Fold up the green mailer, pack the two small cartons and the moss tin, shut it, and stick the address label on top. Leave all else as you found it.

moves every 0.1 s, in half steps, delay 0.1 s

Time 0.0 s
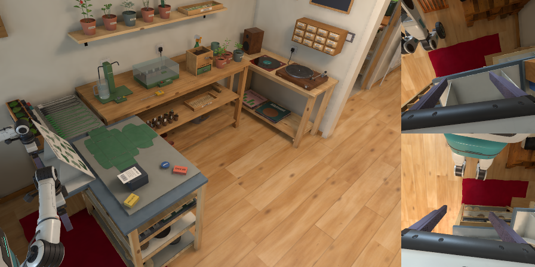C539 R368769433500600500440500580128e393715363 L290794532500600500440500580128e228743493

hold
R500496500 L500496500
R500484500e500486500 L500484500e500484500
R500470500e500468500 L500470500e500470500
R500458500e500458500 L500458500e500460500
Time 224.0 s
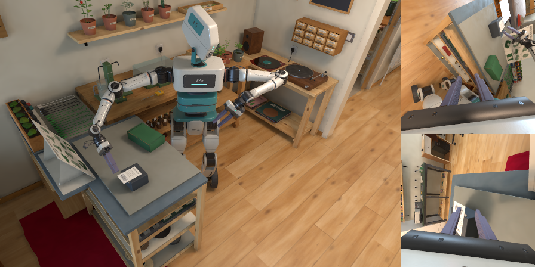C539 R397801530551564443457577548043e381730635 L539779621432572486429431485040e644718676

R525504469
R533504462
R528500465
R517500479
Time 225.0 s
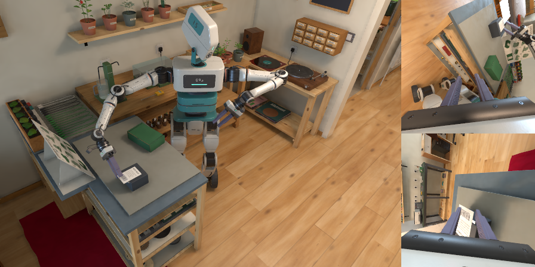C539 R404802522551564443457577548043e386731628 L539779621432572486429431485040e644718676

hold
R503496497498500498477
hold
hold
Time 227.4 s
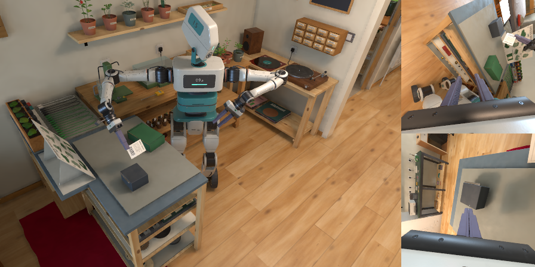C539 R411779558550571451448570549000e370723666 L539779621432572486429431485040e644718676

R528512625507490504500e508536602
R526516624507490504500
R526522624509490506500
R527524621509492506500e529514592
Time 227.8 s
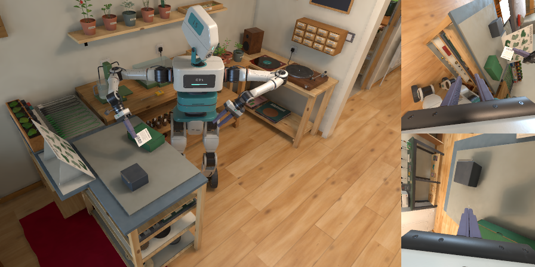C539 R416781586549575457442566549000e372731689 L539779621432572486429431485040e644718676

R522524603507492506500e531514583
R515520579505494503500e528506559
R509512545e517504532
R503504515502498500500e505500505
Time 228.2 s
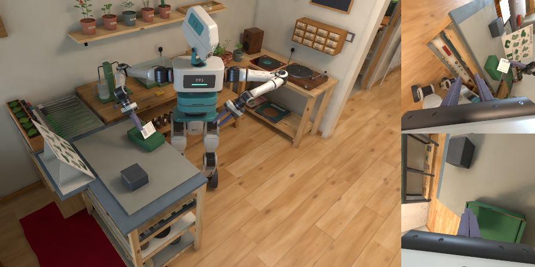C539 R421785608548579462437561549000e378734708 L539779621432572486429431485040e644718676

hold
R500500500502498500500
hold
hold
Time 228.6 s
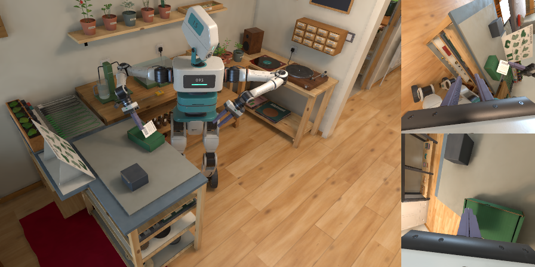C539 R421786609548580463436560549000e379733709 L539779621432572486429431485040e644718676

hold
R497502503
R494506507
R496518507
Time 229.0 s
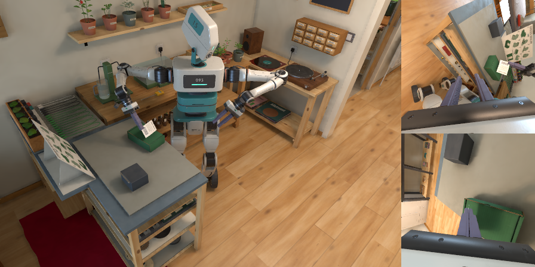C539 R421786610548580464436560549000e379733709 L539779621432572486429431485040e644718676

R499528504
R500534500500502500500
R498536500
R493534505508500510500e492496490
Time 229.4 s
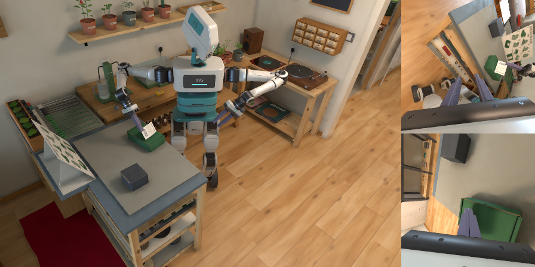C539 R421791611548580463437560549000e379733710 L539779621432572486429431485040e644718676

R487534512516500520500
R485534511519500525500
R485538513521500527500
R488536510517500524500
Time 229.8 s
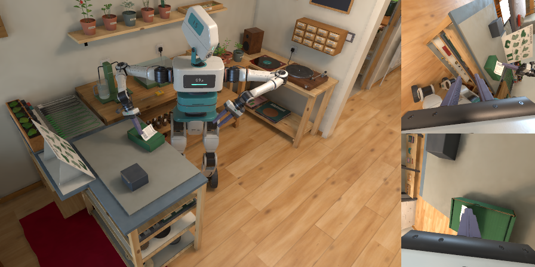C539 R418800613535590473429544555000e375729701 L539779621432572486429431485040e644718676

R493530505513500517500
R497518503508500510500
R498506502
R498502502
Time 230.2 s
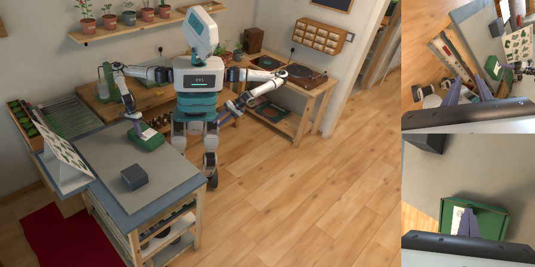C539 R417804614525595480425532558000e373727696 L539779621432572486429431485040e644718676

R498498502502500500516
hold
hold
hold
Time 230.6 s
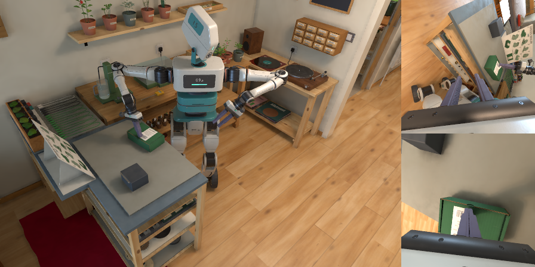C539 R416804614524595481425531558005e373727695 L539779621432572486429431485040e644718676

R498498502
R488494510
R477490520
R473490523e513506542
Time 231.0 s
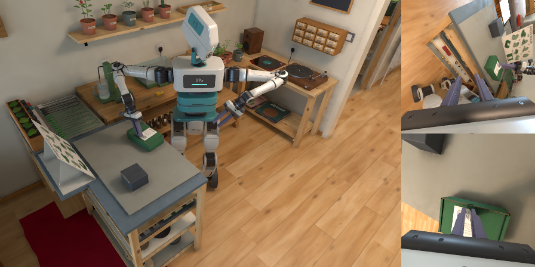C539 R415804615524595482425531558016e373727697 L539779621432572486429431485040e644718676

R473490521e514512538
R483494513e509506524
hold
hold
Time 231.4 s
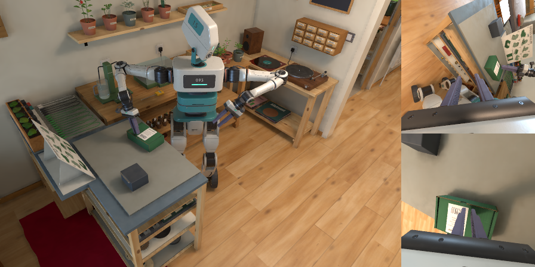C539 R410802619524595481425531558016e376728704 L539778621432572486429431485040e644718676

hold
R519490496516498503510
R540482494536496506500
R555492492549496509500
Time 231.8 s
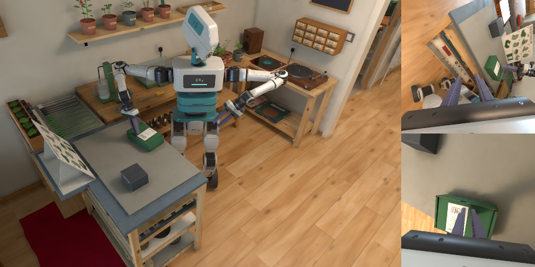C539 R412801619524596486424528559016e374727700 L539778622432572486429431485040e644718676

R561508493553496510500
R542516497535496508500
R516520500514498503500
R502524502
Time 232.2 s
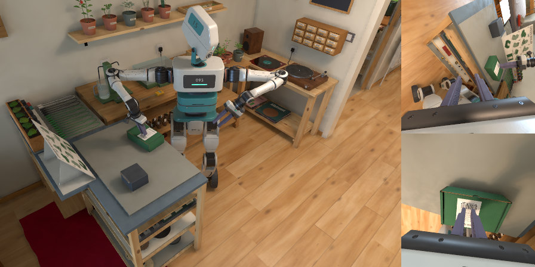C539 R423802617517597520421501562018e370723665 L539779621432572486429431485040e644718676

R498524500
R500516500
R500510500
R500500500
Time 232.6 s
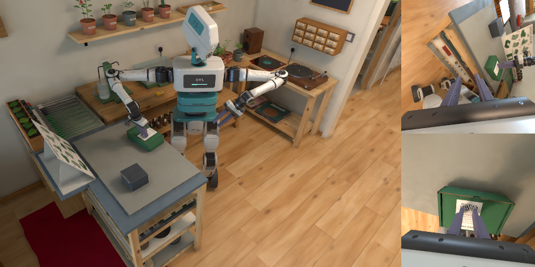C539 R423805618517596520421500562026e370723665 L539779622432572486429431485040e644718676

R502490502
R518488520
R534494540
R527508535
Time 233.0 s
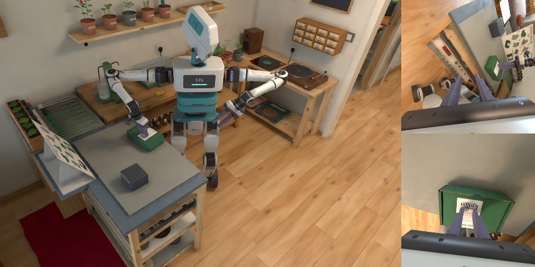C539 R424803620517596520421501562026e370723666 L539779621432572486429431485040e644718676

R510518512
R500516502
R498510500
R498502500
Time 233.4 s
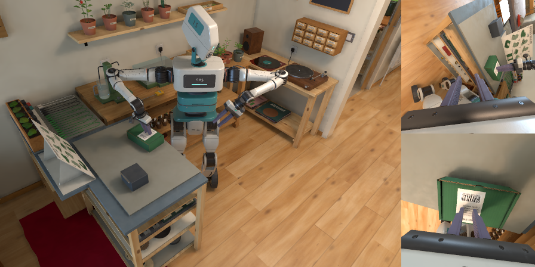C539 R428804624517597520421501562026e370723667 L539779622432572486429431485040e644718676

R502490502
R518488520
R534494540
R526508532
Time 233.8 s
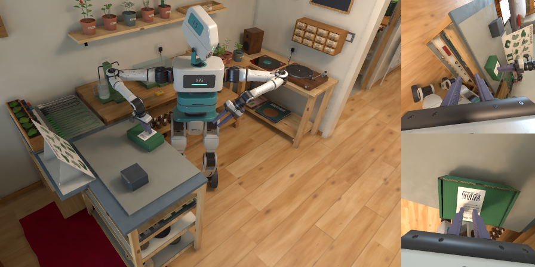C539 R429803626517596520421501562026e370723668 L539779621432572486429431485040e644718676

R508518512
R502516502
hold
hold
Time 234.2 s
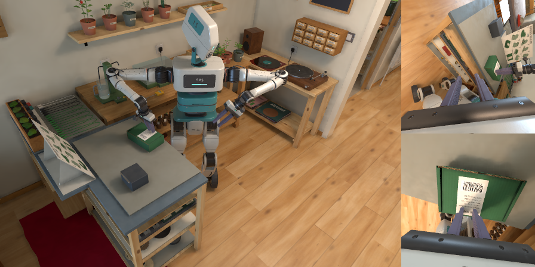C539 R433804630516597520421501562026e370723669 L539778621432572486429431485040e644718676

hold
R497482493500500498540
R496450481500500498540
R494424454498500500540
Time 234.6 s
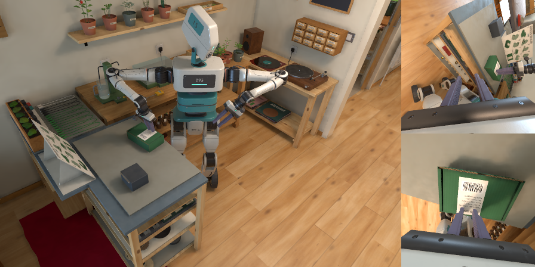C539 R432801629517597520421501562026e370723669 L539779621432572486429431485040e644718676

R493416429500500500540
R494416417502500500534
R496420415
R496430425e515480440
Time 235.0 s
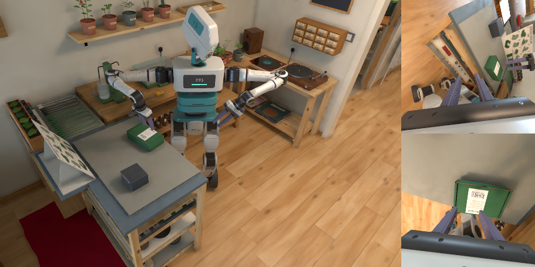C539 R431783614517597520422501562066e371722660 L539779621432572486429431485040e644718676

R497442440e515478452
R497468467
R500490490
R500500498498500500500
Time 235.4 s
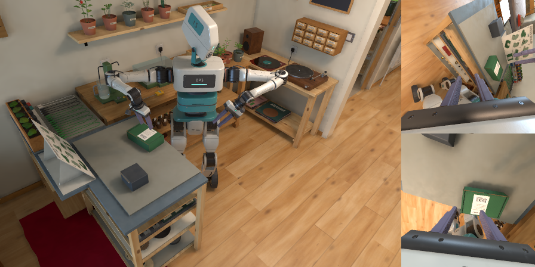C539 R431773603517596520421500562070e374718649 L539779621432572486429431485040e644718676

R500500500
hold
hold
hold
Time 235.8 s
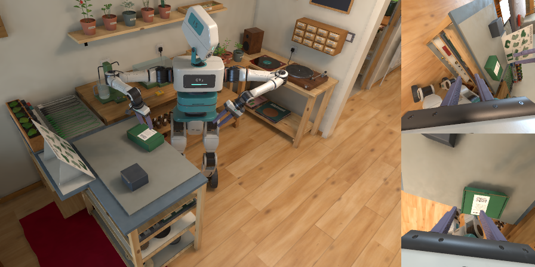C539 R431773603517597520421501562070e374718649 L539779621432572486429431485040e644718676

hold
hold
hold
hold
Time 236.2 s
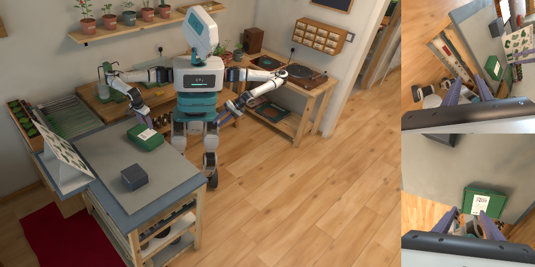C539 R431773603517597520421501562070e374718649 L539779621432572486429431485040e644718676

hold
hold
hold
hold
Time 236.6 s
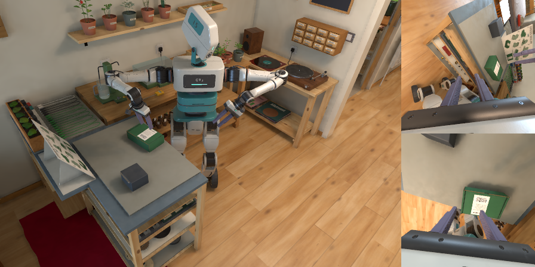C539 R431773603517597520421501562070e374718649 L539779621432572486429431485040e644718676

done
